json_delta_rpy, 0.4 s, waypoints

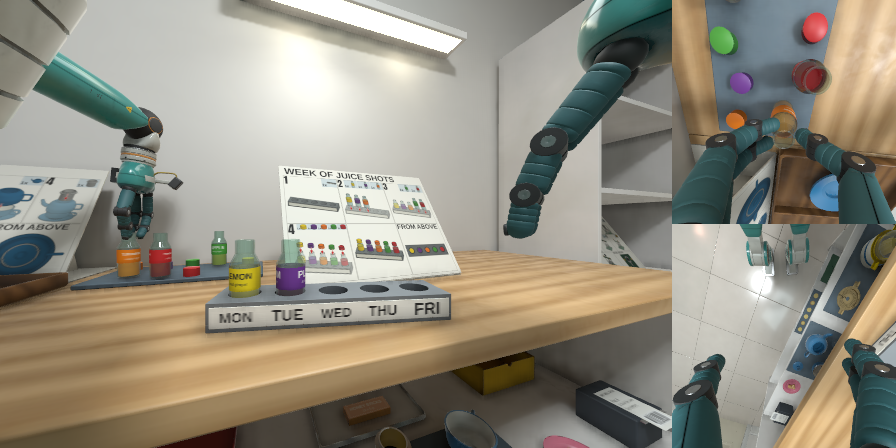R 371 14 130, 0 0 -100, 0 100 0, 126, tips 0 -75 146, 12 74 147, -12 74 147. L 180 723 108, -7 3 -100, -37 -93 0, 20, tips 0 21 145, 12 -13 147, -12 -19 146. Base. Head 46 0. Camera 159 65 124, 70 72 0, 72 -70 0

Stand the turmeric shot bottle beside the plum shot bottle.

{"left": {"position": {"x": -0.1, "y": 0.0, "z": 0.2}, "rotation": {"roll": -0.4, "pitch": -0.3, "yaw": 0.0}, "grip": 0.28, "thumb": {"thumb_x": 0.0, "thumb_y": 6.0, "thumb_z": 0.0}, "index": {"index_x": 0.0, "index_y": -13.4, "index_z": 0.3}, "middle": {"middle_x": 0.0, "middle_y": -7.2, "middle_z": 0.3}}}
